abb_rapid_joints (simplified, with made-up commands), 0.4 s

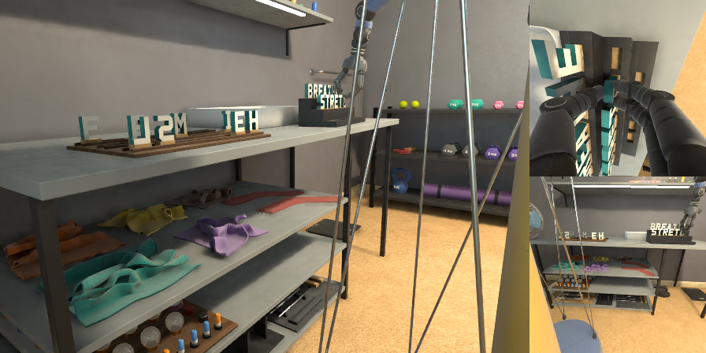R joints 90 76 -123 72 -45 11 -97, 684 -864 925, 22 3 -97, -96 -15 -22, 12, tips 0 -32 177, 15 2 173, -15 2 173. Torso joints 910. Base. Camera -118 645 906, 64 -74 -21, -76 -65 -2
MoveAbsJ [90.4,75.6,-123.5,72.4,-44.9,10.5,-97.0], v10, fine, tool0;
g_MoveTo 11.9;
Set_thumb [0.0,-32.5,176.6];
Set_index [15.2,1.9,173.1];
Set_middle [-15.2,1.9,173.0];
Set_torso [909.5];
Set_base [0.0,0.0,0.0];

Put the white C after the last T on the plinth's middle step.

MoveAbsJ [90.4,75.7,-123.4,72.5,-44.9,10.4,-97.0], v10, fine, tool0;
g_MoveTo 20.0;
Set_thumb [0.0,-37.5,176.6];
Set_index [15.2,7.4,175.6];
Set_middle [-15.2,5.9,175.5];
